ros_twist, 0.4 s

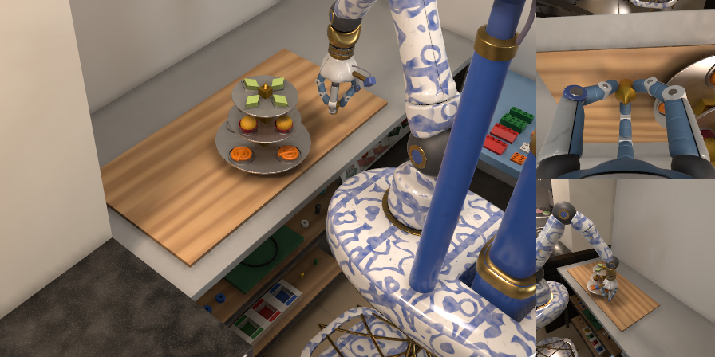R 431 -143 94, 0 0 -100, 45 90 0, 24, tips 0 -20 146, 18 10 145, -18 10 145. Base. Camera -419 944 1188, 50 -51 -71, -69 -72 4

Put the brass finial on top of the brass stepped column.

twist: {linear: {x: 0.038, y: 0.120, z: 0.177}, angular: {x: 0.01, y: 0.01, z: 1.03}}
gripper: {position: 0.010}
thumb: {thumb_x: 0.000, thumb_y: 0.000, thumb_z: 0.000}
index: {index_x: 0.000, index_y: 0.000, index_z: 0.000}
middle: {middle_x: 0.000, middle_y: 0.000, middle_z: 0.000}
cmd_vel: {linear: {x: 0.000, y: 0.000}, angular: {z: 0.000}}
